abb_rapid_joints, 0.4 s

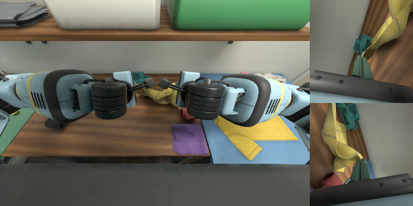R joints 105 34 -81 134 27 -98 3, 507 -95 967, 81 7 -58, 58 -8 81, 2. L joints 112 33 -88 133 30 -97 9, 508 90 967, 82 -5 -58, -58 -9 -81, 2. Torso joints 379. Base. Head 0 54. Camera 197 1 1271, 58 0 -81, 0 -100 0
T_ROB_R: MoveAbsJ [105.3,34.4,-81.2,134.3,27.1,-98.0,2.7], vmax, fine, tool0;
T_ROB_R: g_MoveTo 1.8;
T_ROB_L: MoveAbsJ [112.3,32.9,-88.0,133.2,29.9,-96.8,8.9], vmax, fine, tool0;
T_ROB_L: g_MoveTo 1.7;
Set_torso [378.9];
Set_base [0.0,0.0,0.0];
Set_head [0.1,54.4];

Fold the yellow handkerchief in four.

T_ROB_R: MoveAbsJ [105.3,34.7,-81.2,134.4,27.0,-97.8,2.7], vmax, fine, tool0;
T_ROB_R: g_MoveTo 0.0;
T_ROB_L: MoveAbsJ [112.4,32.5,-88.1,133.0,29.9,-97.0,9.0], vmax, fine, tool0;
T_ROB_L: g_MoveTo 0.0;
Set_base [-6.7,41.2,0.0];
Set_head [0.0,54.3];
